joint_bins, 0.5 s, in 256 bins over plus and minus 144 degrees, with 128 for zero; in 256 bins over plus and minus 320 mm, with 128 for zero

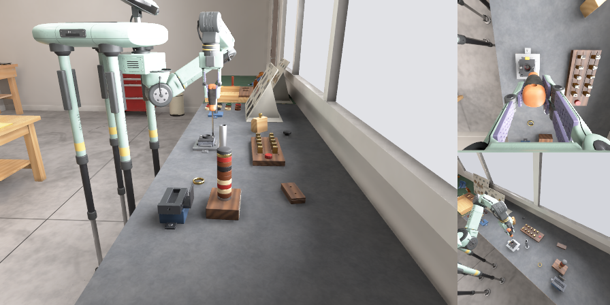R joints -37 117 59 112 -128 -104 -9, 538 -177 215, 1 0 -100, 98 20 1, 31. Torso joints 601. Base. Camera 877 -1285 417, -22 91 -36, 97 24 0

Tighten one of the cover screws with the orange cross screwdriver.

128 128 128 128 128 128 74 46 128 128 128 128
